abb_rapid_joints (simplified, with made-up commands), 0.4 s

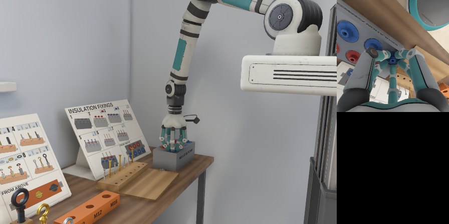R joints 32 59 103 0 18 -99, 475 -258 95, 0 0 -100, 40 92 0, 26, tips 0 -22 146, 20 -6 146, 12 16 146, -12 17 146, -19 -6 146. Torso joints 864. Base. Camera 99 858 432, 34 -93 -15, -94 -35 3
MoveAbsJ [32.0,59.1,102.6,0.4,18.1,-98.9], v10, fine, tool0;
g_MoveTo 26.1;
Set_thumb [0.0,-22.1,146.0];
Set_index [20.2,-6.5,146.4];
Set_middle [12.2,16.0,145.6];
Set_ring [-12.3,16.9,146.3];
Set_little [-19.5,-6.5,146.1];
Set_torso [864.0];
Set_base [0.0,0.0,0.0];

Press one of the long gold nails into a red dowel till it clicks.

MoveAbsJ [31.9,52.3,106.1,0.3,21.4,-99.2], v150, fine, tool0;
g_MoveTo 22.8;
Set_thumb [0.0,-19.4,146.0];
Set_index [18.4,-6.3,146.2];
Set_middle [11.0,15.4,146.7];
Set_ring [-11.7,15.0,146.3];
Set_little [-18.0,-6.3,146.1];
